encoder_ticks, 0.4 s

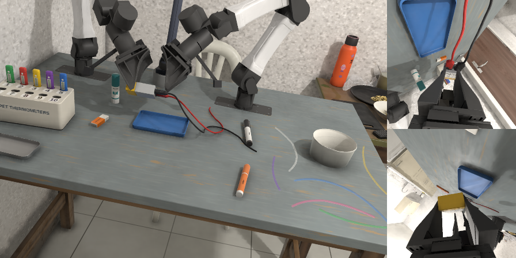R joints 49 -11 135 4 83 -59, 325 -16 108, 42 67 -61, -76 -10 -64, 50. L joints 54 -29 144 11 100 -47, 292 84 120, 61 -54 -59, 74 12 66, 24. Camera 1227 308 550, -86 -13 -50, -21 97 12
2610,1922,3582,2095,2992,1377,50,2667,1719,3691,2173,3191,1518,24

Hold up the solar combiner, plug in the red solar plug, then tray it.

2585,2050,3455,2206,2900,1451,40,2714,1565,3658,2346,3228,1543,24
